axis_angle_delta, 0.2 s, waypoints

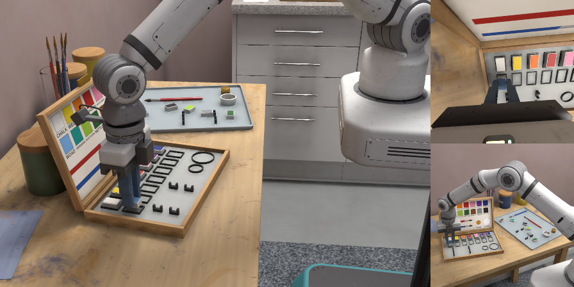R 551 442 42, 0 0 -100, -11 -99 0, 18. Base. Camera 256 1203 562, 16 -87 -46, -98 -18 -1

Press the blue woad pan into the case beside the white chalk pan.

position: -0.1 0.0 -1.8; gripper: 0.0
base: 0.0 0.0 0.0
